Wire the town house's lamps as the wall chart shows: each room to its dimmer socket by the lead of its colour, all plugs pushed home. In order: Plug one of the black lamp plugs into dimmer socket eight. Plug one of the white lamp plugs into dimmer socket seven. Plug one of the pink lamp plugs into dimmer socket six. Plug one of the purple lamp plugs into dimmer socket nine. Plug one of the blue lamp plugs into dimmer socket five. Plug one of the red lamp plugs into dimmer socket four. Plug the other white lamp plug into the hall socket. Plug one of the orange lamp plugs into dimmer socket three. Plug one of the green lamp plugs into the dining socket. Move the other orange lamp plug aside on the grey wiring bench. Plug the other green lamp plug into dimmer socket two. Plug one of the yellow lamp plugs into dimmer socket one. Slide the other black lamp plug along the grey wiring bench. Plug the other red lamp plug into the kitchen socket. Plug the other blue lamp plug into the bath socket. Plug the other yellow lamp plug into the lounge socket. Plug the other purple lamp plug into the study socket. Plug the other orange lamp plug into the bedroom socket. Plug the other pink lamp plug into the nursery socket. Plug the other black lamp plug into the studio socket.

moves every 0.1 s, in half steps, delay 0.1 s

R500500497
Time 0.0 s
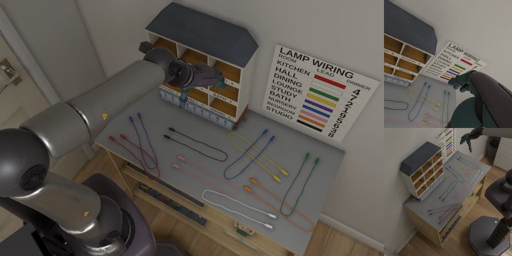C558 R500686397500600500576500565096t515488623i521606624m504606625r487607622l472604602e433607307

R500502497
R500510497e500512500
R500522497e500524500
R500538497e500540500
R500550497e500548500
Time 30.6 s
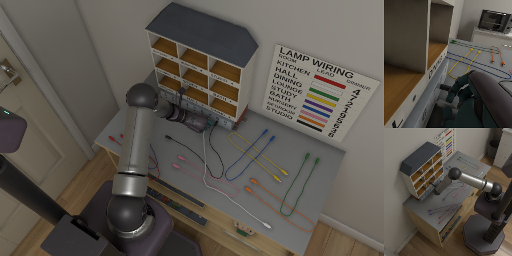C558 R507826461543585531581479445000t517535606i520557608m507545562r490543556l478542551e454714414

R498498492
R497500490
R500500491
R503500496
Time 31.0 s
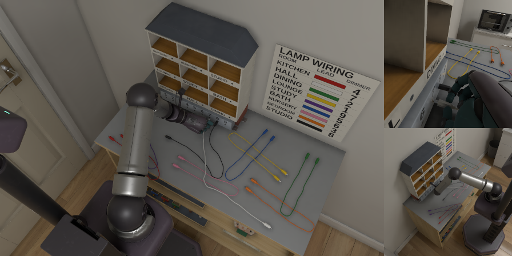C558 R506827460543585531581479445000t517535606i520556608m507545562r490543556l478542551e454714414

R504500500
R505500504
R505498504
Rt502507496i500493496
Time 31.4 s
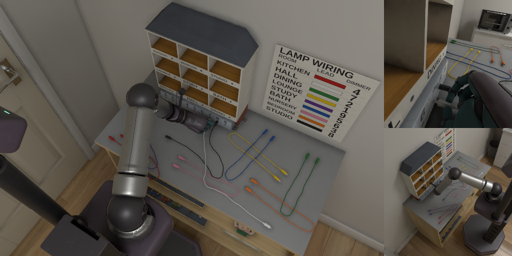C558 R507827460543585531581479445000t517535606i520556608m507545562r490543556l478542551e454714414

hold
hold
Rt503510495i502492495
Rt503512494i502490494
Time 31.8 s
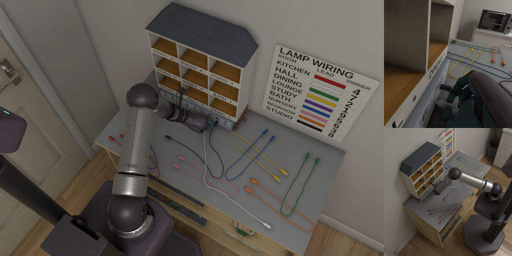C558 R507827461543585531581479445001t517535606i519556607m507545562r490543556l478542551e454714414

Rt503514492i502488492
R502496499t503517490i503486491
R500494500t504518489i503484489
R498492505
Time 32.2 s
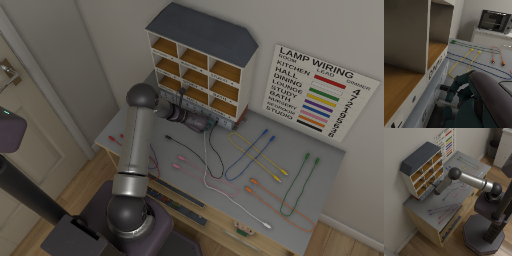C558 R507827461543585531581479445000t517535606i520556607m507545562r490543556l478542551e454714414

R503492505
R507494508
R510494510
R509496511
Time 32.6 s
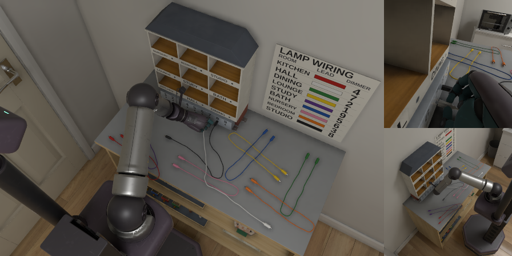C558 R507826462543585531581479445000t517535605i519556607m507545562r490543556l478542551e455714414

R509496513
R509496513
hold
hold
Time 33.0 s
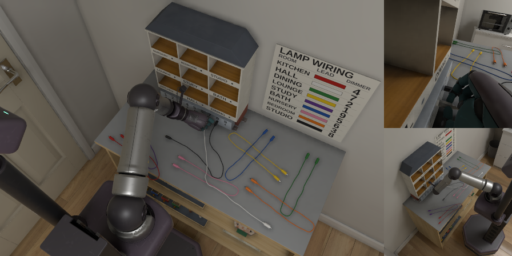C558 R508826463543585531581479445000t517536605i519556607m507545562r490543556l478542551e455715414

hold
R505498502t502509495i502491495
R502498499t500501500i500499500
Rt500498500i500502500
R500496496t500496500i499504500
R494480485t501493501i499507500m500499503r500499502l500499501
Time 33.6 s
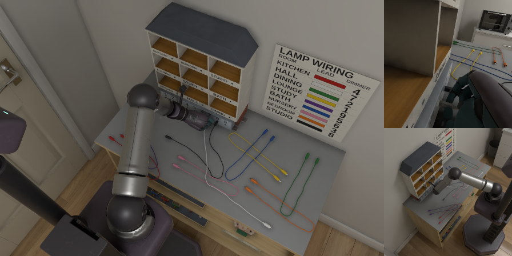C558 R508825463544584531581479445002t516534605i518558608m507545562r490543556l478542551e455715414

R486462471t501493501i499507500m500499507r500496504l501498505e485458485
R472446454501498502500t501498501i499504500m500499508r500499505l500499504
R462442436501494502500i500501500m500500506r500499503l501498504
R457454419502478504500m499500505r500501504l500499504
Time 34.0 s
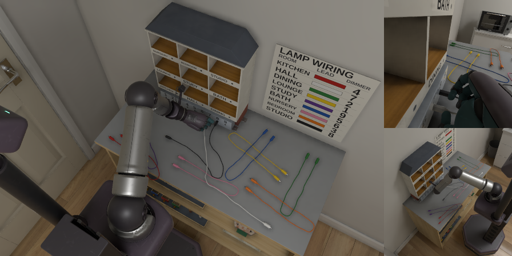C558 R505820458543585532581479445011t517528606i518565608m507543570r490541560l478540555e452705411

R455468406503458505500l501499504
R455484402503442510500r500501503l500501503
R457492401504436511500r500500502l500500502
R457500402501432513500
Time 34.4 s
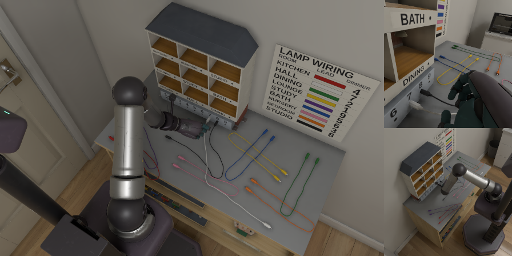C558 R499815446534585541591482462010t517529606i518565608m506543574r490542564l479539559e448695405

R458502404501432513500r500499501
R457502405499430514500r500499501
R456502408499430514500
R454502409497428515500
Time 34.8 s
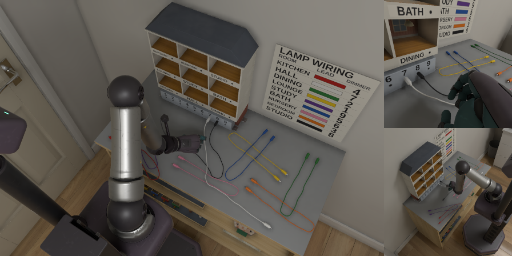C558 R490815429507586550599489504010t517529606i518565608m506543574r490541566l478539560e452687399

R454502413497428515500
R460512424498428513500
R469526440498430513500
R483542466499440507500
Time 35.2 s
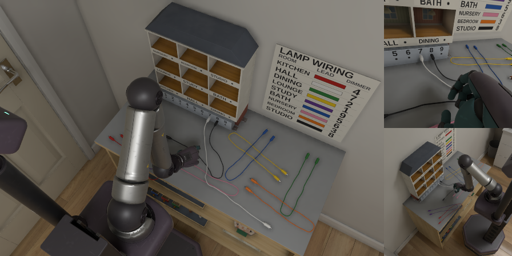C558 R483815416484587546592497539010t517529606i518565608m506543574r490541566l478539560e464688397

R498550488500450504500
R504540500501468502500
hold
hold
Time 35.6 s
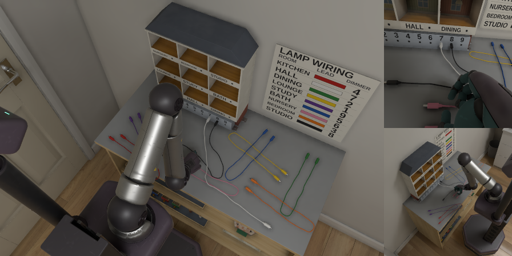C558 R480823412467587538576500565010t517529606i518565608m506543574r490541566l478539560e477697399

hold
hold
R499502503500492500500
R495506507500482500500
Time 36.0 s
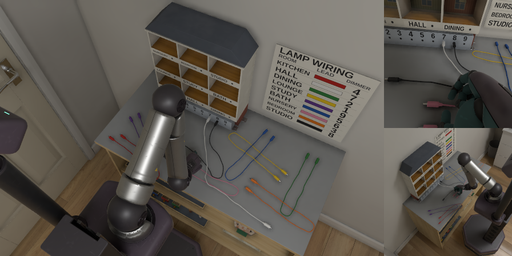C558 R480824412467587537575500566010t517529606i518565608m506543574r490541566l478539560e478697399

R493510513500472500500
R494512517500464500500
R492514518500460500500e506510503
R491514521500458500500e505512504
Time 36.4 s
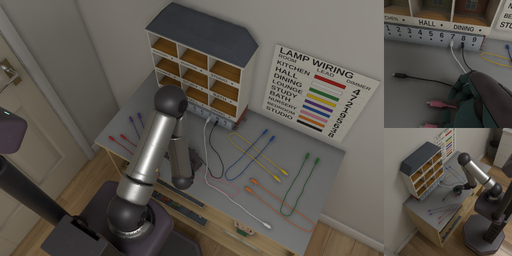C558 R479825414462587532566500575010t517529606i518565608m506543574r490541566l478539560e479698398

R492514518500460500500e504514507
R493516516500464500500
R495524512500472500500
R495528507
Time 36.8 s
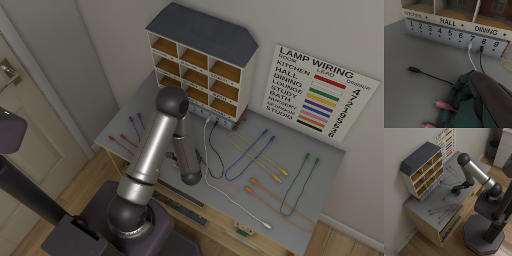C558 R477828418455587522544500590010t517529606i518565608m506543574r490541566l478539560e480701400

R497522504500492500500
hold
hold
hold
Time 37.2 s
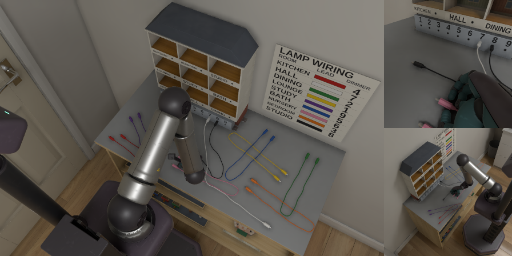C558 R477831418454587519539501592009t518529606i518565607m506543574r490541566l478539560e481704401

Rt500505500i500496500
R499498498
Ri500496500
Ri500496500
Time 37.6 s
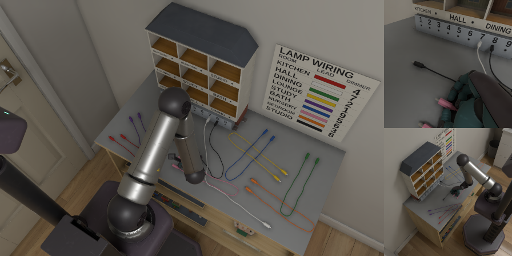C558 R477831418454587519539501592005t518532606i518562607m506543574r490541566l478539560e481704401

Ri501496500
R501496497t500497500i501495500
R501484497t500498500i500499500
R501470497t501507497i501495497m500500499r500500499l501501498
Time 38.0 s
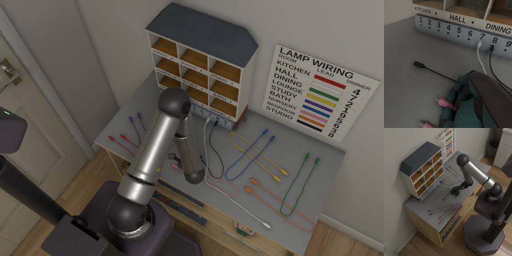C558 R477831418454587519539501592003t518532606i519558608m506543574r490541566l478539560e481703401

R500460500t501516492i502487492m500500497r500500497
R499458498t502520489i503483489l501501497
R499470498t502517490i502483489m501500497r500500497
Rt503518489i501482488m501500497r500500497l500500498
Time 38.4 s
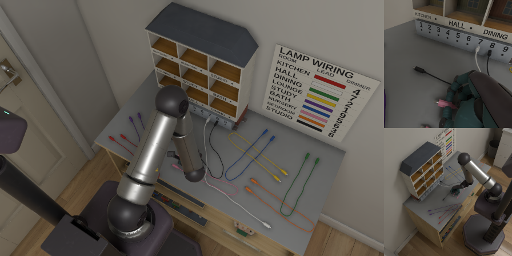C558 R477826418454587519539500592000t517536606i521557607m506543571r490541563l479540558e479698398

R501494497t503516491i503483489m500500497r500500497l500500498
Rt503515492i503484490m500500497r500500497l500500498
Rm500500497r500501497l501501498
Rt502515491m500500497l500501498
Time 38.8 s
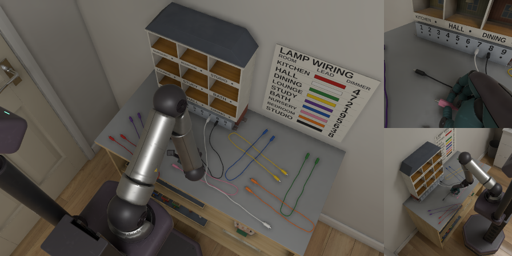C558 R477824418454587519539501592000t518536606i518557608m506543567r490541560l479540555e478696397

R500488500503506501500
R502466504503520501500m500501498r500501498l500500498
R502456512504536498500
R507460526505552497500e447462495
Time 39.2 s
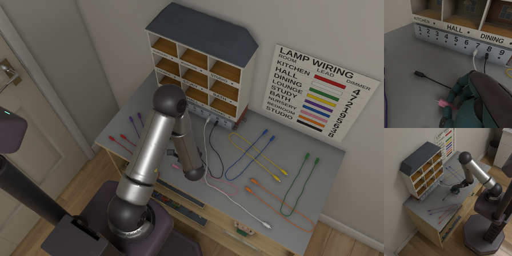C558 R477821419455586523545500589000t518536606i518557608m507544564r490542557l478541552e476692395

R510478538504560495500m500501499r499501499l500501499
R513490545506566494500t503516490i504484488
R515498549505568493500t503518489i504482487
R515500549507570492500
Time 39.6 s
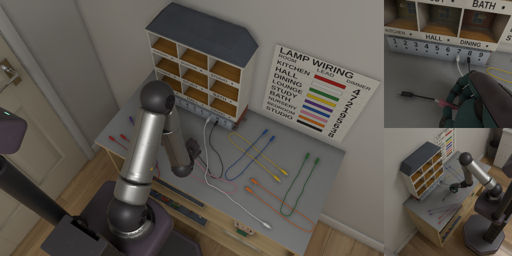C558 R479817425466587536569497573000t518536606i518557608m507545563r490543556l478542551e469689396

R515502551506570490500
R514502550504570491500
R514502550503568489500
R515502551503568489500
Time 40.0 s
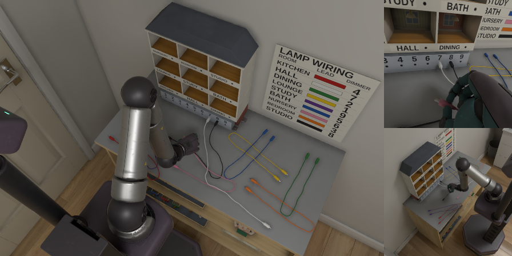C558 R484817435490586550593490535000t518536606i519557608m507545563r490543556l478542551e450691402

R513502552501570490500
R511500553501570490500
R510502556500570491500
R514506559500568491500
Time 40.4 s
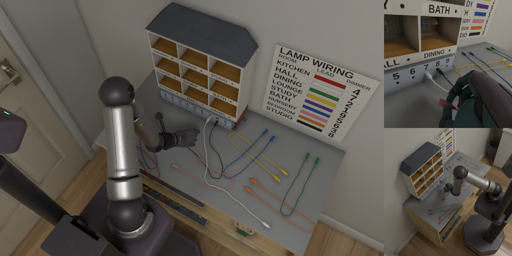C558 R487817444515585550599484497000t518536606i519556608m507545563r490543556l478542551e435695405

R519516563498566492500
R526528568497562495500
R530540566496552497500
R530544559497538499500
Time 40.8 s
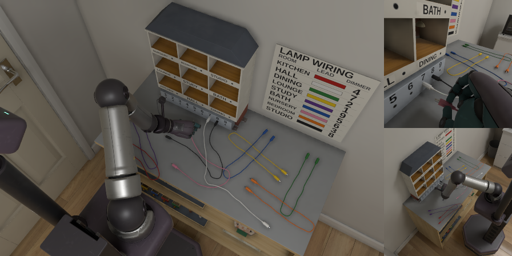C558 R491819454534585541592480465000t518536606i519556608m507545563r490543556l478542551e435702409

R526536543500522500500
R515520524
R507508508
hold
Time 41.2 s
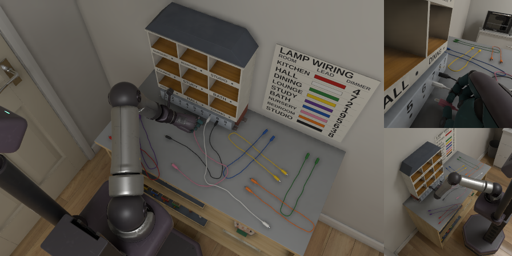C558 R495826462541585534584479450000t518536606i519556608m507545563r490543556l478542551e441713414

R502498499500500500500
R502498499
hold
hold
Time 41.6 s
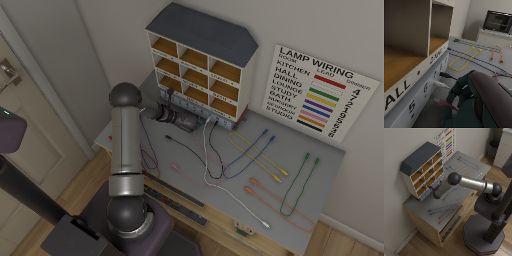C558 R495826462541585533584479450000t518536606i519556608m507545563r490543556l478542551e441713414

R507500505
R514502513500502500500
R517504518
R516504516
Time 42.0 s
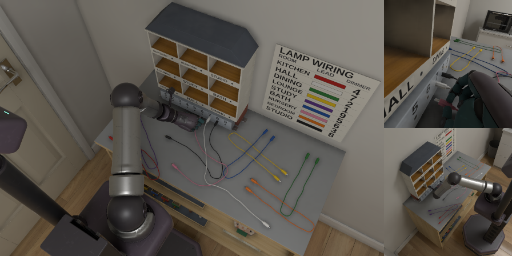C558 R497827464541585533584479450000t518536606i519556608m507545563r490543556l478542551e442714415

R512502514
R508500510
R506498506
hold
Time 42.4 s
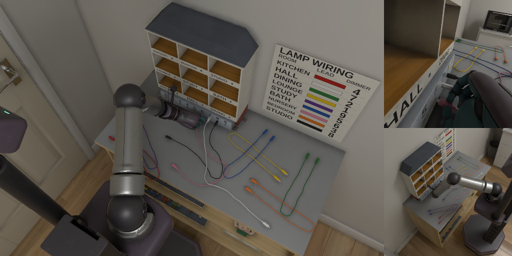C558 R498827466541585533584479449000t518536606i519556608m507545563r490543556l478542551e443716415

hold
hold
R500492500
R501486502
R503486505
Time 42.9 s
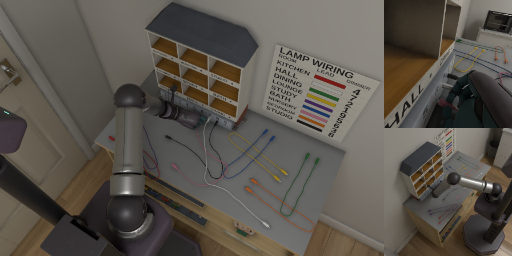C558 R498827466541585533584479449000t518536606i519556608m507545563r490543556l478542551e444716415

R505488509
R506492511
R507494512
R509494513
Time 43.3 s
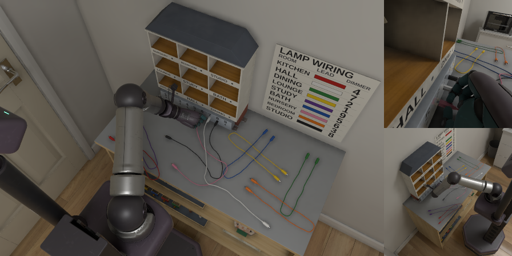C558 R499826467541585533584479449000t516536606i519557608m507545563r490543556l478542551e444715415

R510494515
R509494513
hold
hold
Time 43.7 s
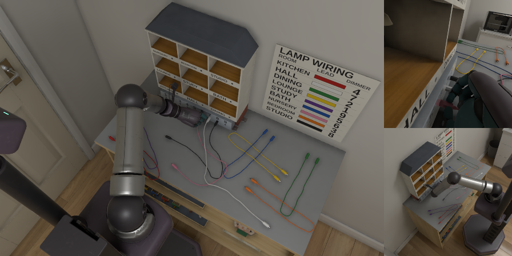C558 R499826468541585532584479449000t516536606i519557608m507545563r490543556l478542551e445716415

hold
R502496504t503509496i502490494e491500500
R500494500t500501500i500499500
R499496498t500498500i500502500
R500494496t500496500i500504500
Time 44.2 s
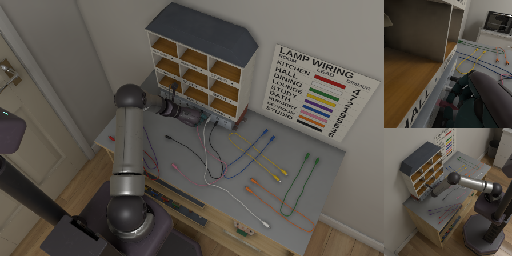C558 R499825468541585533584479449001t515536606i518557608m507545563r490543556l478542551e444716415

R494478485t501493500i499508499m500499503r500499502l500499501
R485458472t501493501m500499507r501497503l501497503
R467444452t501497501i499504500m500498507r500498506l501498505
R447442440501498502500t501500500m500499507r500499504l501499503
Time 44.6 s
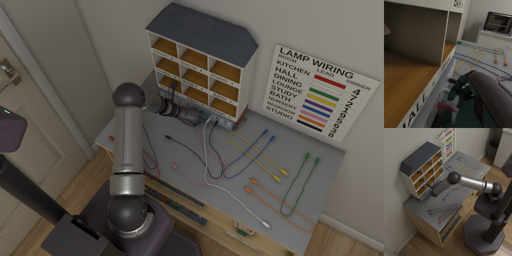C558 R498821466541585533584479449011t516528606i517565608m507544568r490541559l478539553e442710413

R412456453503494505500i500499500r500500503l500500502
R379472475504488507500m500501503r500500502l500500502
R350488498506484511500r500500502e436472476
R339496511506482511500r500500502e432484480
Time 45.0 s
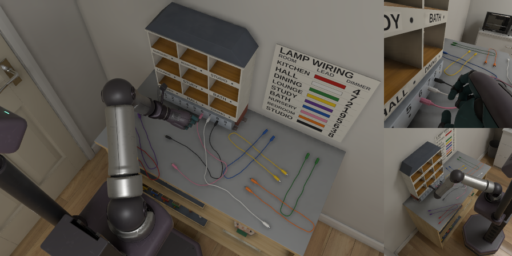C558 R486815460538585536586482452010t517529606i517565608m507543573r490540562l478539556e437701409

R335498516507482512500r500500502l501500502e436490483
R336500517505480513500r500500502e442496486
R334500518505480513500r500500502l500500502e445500487
R336502517505480513500l500500501e448506488
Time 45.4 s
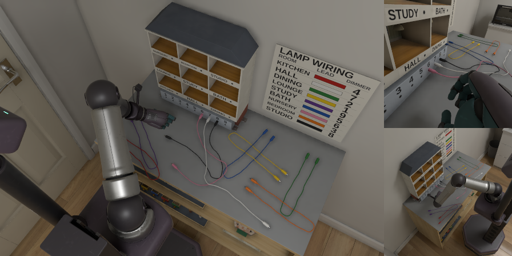C558 R458815463529586542591489461010t517529606i518565608m507544574r490540565l479539559e426699406

R339508518505480513500e447514491
R354518521505480513500e450524496
R396538523503480510500
R444554522502482508500
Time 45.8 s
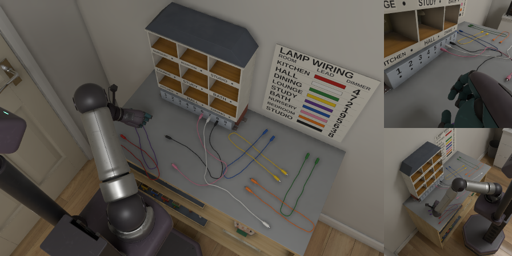C558 R431816466517587547596497471010t517529606i518565608m507544574r490540566l479539560e417701404

R481548515
hold
hold
hold
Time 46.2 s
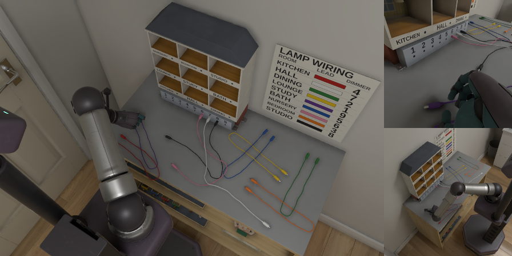C558 R423824470511587549598500479010t517529606i518564608m507544574r490540566l479539560e414707406

hold
R511514517t500498500i500502500
R519530535
R521542539
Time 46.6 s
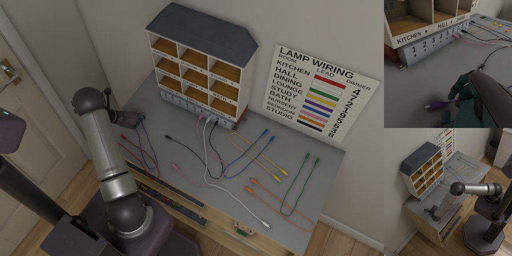C558 R424825471510587549598500479011t517528606i518565608m507544574r490540566l479539560e414707407

R515542526
R509530511
hold
hold
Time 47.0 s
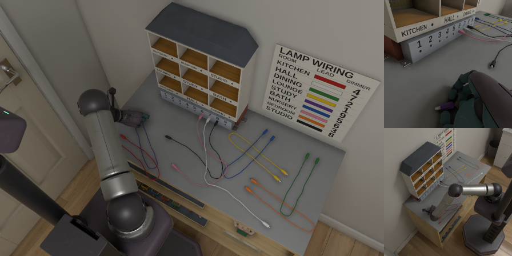C558 R426831476510587549598500479013t518527606i518566608m507544574r490540566l479539560e416715410

R500504496
hold
hold
hold
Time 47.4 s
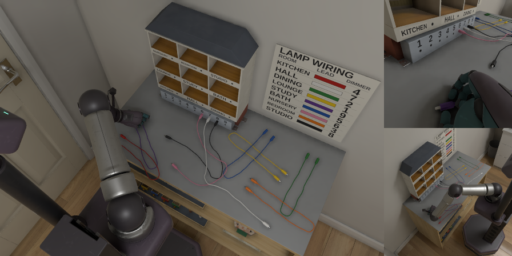C558 R427831476511587549598500479013t518527606i518566608m507544574r490540566l479539560e416715410

R500500496t500505500i500495500
R500498496
hold
Ri501495500
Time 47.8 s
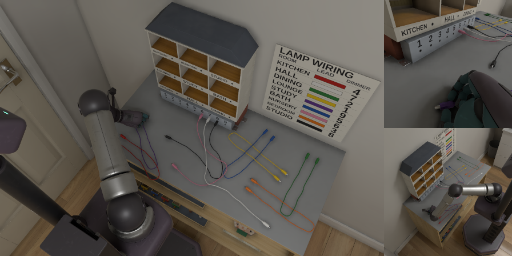C558 R426831476511587549598500479007t518531606i518562608m507544574r490540566l479539560e416715410

hold
Rt500499500i500499500
Rt501507497i501493496m500500499r500500499l500500499
Rt502515493i503486492m500500497r500500497l501500497
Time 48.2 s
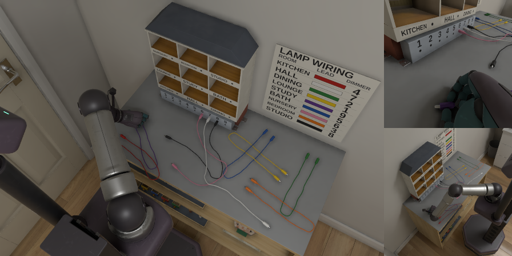C558 R426831476510587549598500479004t518532606i518559607m507544574r490540566l479539559e416715410

Rt502519490i504482489
Rt502518490m500500497r500500497l501501497
Ri503484490m500500497r500500497l501500497
Rt501513493i503487493m500500497r500500497l500500498
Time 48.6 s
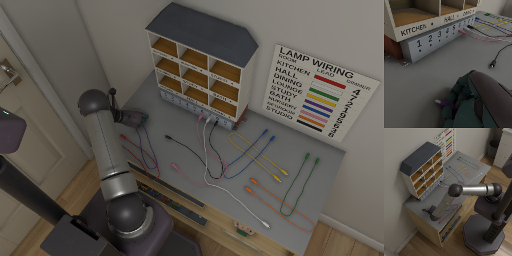C558 R426831476510587549598500479000t518536606i519557606m507544570r490540562l479540556e416715410

Rt500509495i502490495m500500497r500500497l500500498
Rt500507496i502491496m500500497r500501497l500500498
Rm500500497l500501498
R499496498m500500497r500501498l500501498
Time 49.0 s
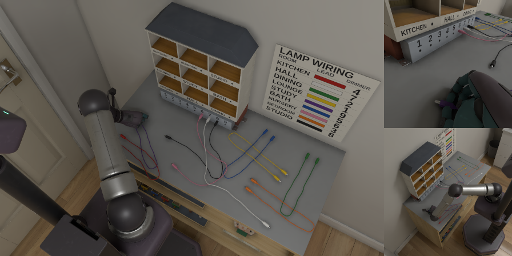C558 R426831476510587549598500479000t518535606i520556607m507544566r490540558l479540553e416715410

hold
Rt500509495m500501498r500501499l500501499
hold
R502498499
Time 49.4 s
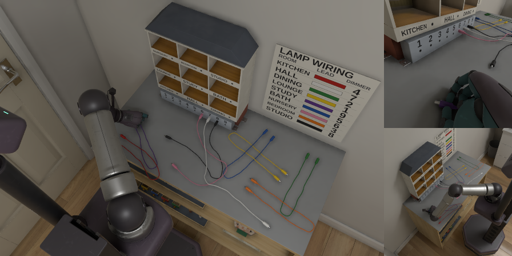C558 R426831476510587549598500479001t518535606i520556607m507545563r490541557l478541551e416715410

Rr499501499l500501500
hold
hold
R501484497
R501470497
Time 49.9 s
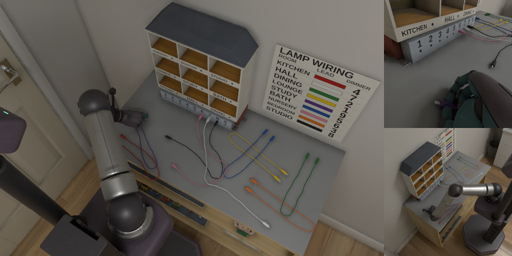C558 R426831476510587549598500479001t518535606i520556607m507545563r490542556l478542551e416715410

R501458497
R501458497
R501470497
hold
